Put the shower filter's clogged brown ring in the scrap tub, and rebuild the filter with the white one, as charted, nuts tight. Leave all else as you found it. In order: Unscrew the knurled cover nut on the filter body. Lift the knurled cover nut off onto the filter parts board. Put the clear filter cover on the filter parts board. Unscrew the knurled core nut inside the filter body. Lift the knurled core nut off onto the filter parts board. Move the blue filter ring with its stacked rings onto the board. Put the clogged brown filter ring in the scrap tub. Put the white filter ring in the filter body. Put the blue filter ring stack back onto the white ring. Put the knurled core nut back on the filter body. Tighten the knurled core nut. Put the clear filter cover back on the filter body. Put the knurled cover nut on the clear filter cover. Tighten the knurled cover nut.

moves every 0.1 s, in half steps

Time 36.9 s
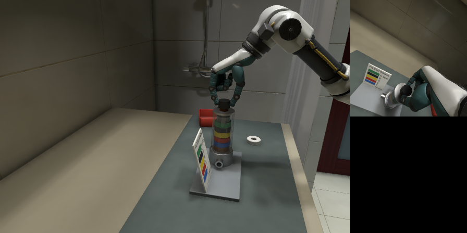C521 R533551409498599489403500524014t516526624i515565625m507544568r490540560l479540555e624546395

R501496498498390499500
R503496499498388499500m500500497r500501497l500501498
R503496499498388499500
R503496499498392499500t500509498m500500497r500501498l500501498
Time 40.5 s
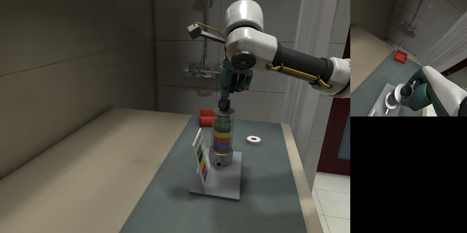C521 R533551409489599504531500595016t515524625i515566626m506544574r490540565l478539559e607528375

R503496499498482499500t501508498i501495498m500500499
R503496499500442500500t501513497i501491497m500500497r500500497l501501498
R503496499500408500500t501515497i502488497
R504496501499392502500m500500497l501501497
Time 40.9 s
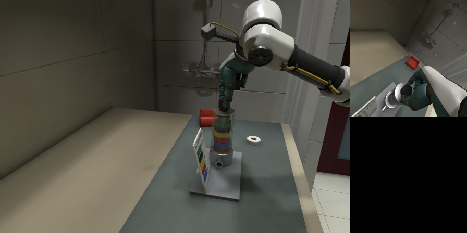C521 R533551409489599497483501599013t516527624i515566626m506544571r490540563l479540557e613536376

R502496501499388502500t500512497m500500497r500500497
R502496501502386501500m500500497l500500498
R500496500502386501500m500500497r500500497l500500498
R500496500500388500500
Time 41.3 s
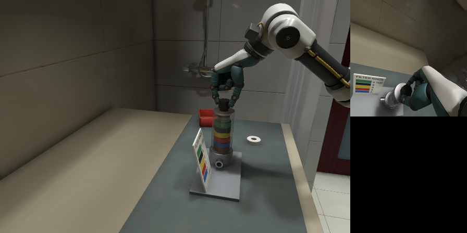C521 R533551409494599490416500554013t516527625i516566626m506544568r490540560l479540555e622545386

R500496500500392500500m500500497r500500497l500501498
R500496500500392500500
R501496498498392499500
R501496498498388499500t499512497m500500497r499501498l500501498
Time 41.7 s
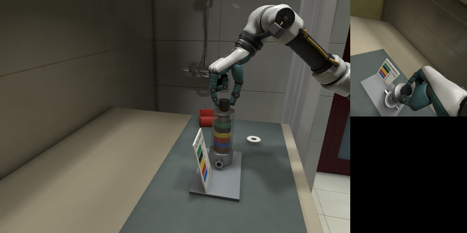C521 R533551409503599489402500479013t516527624i516566626m506544565r491540558l479541553e623543406

R500496500498388499500
R501496498498392499500
R503496499498400499500m500501499r500502499l500500499
R503494499498428499500
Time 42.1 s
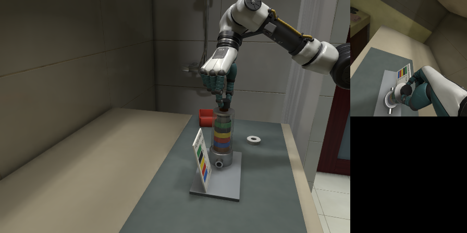C521 R532551409509599494443500418013t516527624i516566626m506544563r490542556l478542551e613529413

R503494499499468497500
hold
hold
R504496499500500500500t499510498i501489497
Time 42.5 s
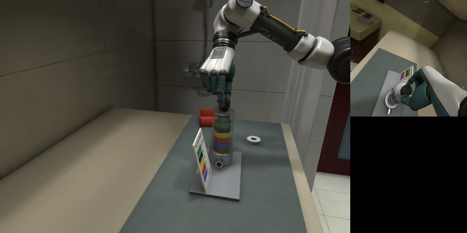C521 R533551409510599494449500414014t516527624i516566626m506545563r490543556l478542551e610525412

R502496501500506500500t500505499i501495499
R504496501500540500500t500499500i500501500
R504496501503574499500t500497500i500502500
R504496499500596500500t500495500i500504500
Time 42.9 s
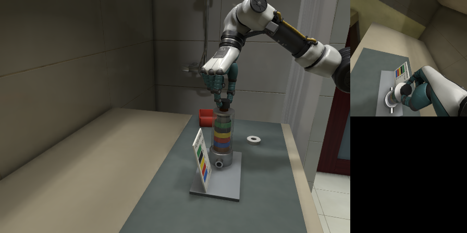C521 R533551410508599491422501437017t516525625i516569626m506545563r490543556l478542551e615531413

R505498497500608500500t500494500i500506500m500499504r500498502l500499501
R505498497500610500500t500496500i500505499m500498507r500498506l501498505
R503496497500610500500i499503499m500499508r500500505l500499504
R502496494500608500500t499500500i499500500m500500506r500499504l500499503
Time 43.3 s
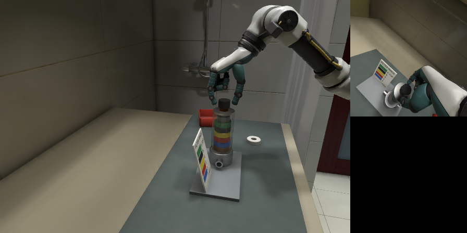C521 R533551410498599487401500513023t516521625i515574625m506543570r490541561l478540555e624544404

R504498495502608501500m500500505r500500502l501498503
R504498495503610499500i500499500r500500502l501498503
R504498495501612498500m500500502r500500502
R504498495501614498500r500500502
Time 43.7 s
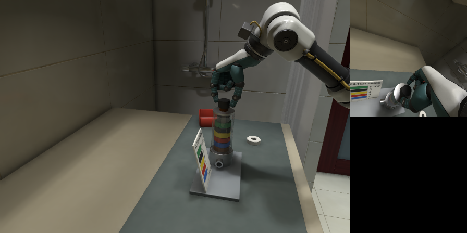C521 R533551410490599492440500580022t515521625i515573625m506543574r490541563l479538558e621545384

R502498494501614498500r500500502l500501501
R503496492501614498500r500500502
R503496492501610496500l500501501
R502496494503592499500
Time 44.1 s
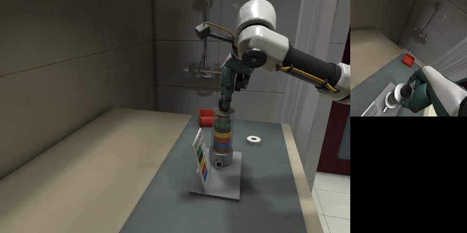C521 R533551409488599502517500598023t515521625i515573625m506543574r490541565l478539559e611533375

R503494497502552501500
hold
hold
hold
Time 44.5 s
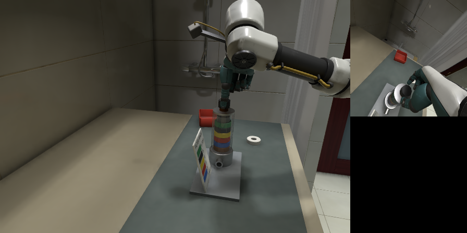C521 R533550409488599504531500595023t515521625i515573625m506543574r490541566l478539559e607528375

R501498498t500505500i500496500
hold
Rt500505500i500496500
Rt500500499i500495500
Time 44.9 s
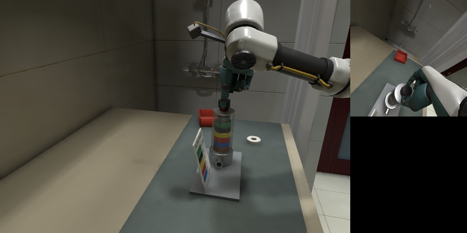C521 R533551409488599504531500595017t515524625i515570625m506543574r490541566l478539559e607528375

hold
R503496499500492500500t501499500i500495500
R503496499498454499500t501502500i500499500
R503498499498414499500t501507499i501495498m500500499r500500499
